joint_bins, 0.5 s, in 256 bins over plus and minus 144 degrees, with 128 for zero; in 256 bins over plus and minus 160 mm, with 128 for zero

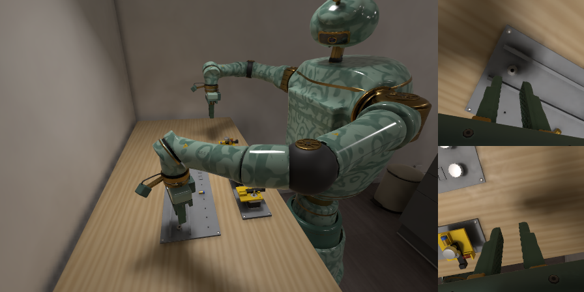R joints 106 75 -94 114 -124 112 3, 430 -374 147, 0 0 -100, 1 -100 0, 22. L joints 94 28 -94 70 119 -99 -92, 597 190 54, -1 0 -100, 27 -96 0, 25. Torso joints 283. Base. Camera 567 620 495, -16 -87 -47, -99 17 1

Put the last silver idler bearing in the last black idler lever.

128 128 128 128 128 128 128 52 127 128 128 127 127 129 127 57 128 128 128 128
